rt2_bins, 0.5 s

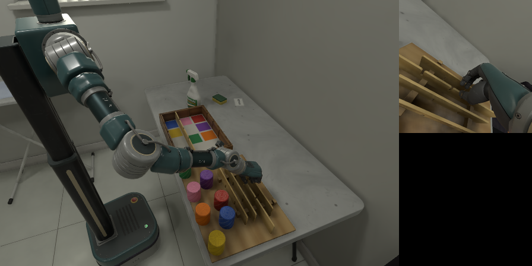R 523 -499 96, 10 -3 -99, 97 -22 10, 10, tips 15 35 125, 23 60 126, 6 59 125, -10 40 66, -21 39 60. Base. Camera 47 -879 815, 41 66 -63, 85 -53 0

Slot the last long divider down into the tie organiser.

0 129 129 128 128 128 128 228 128 128 128 128 128 128 128 128 128 128 128 128 128 128 128 128 128 128
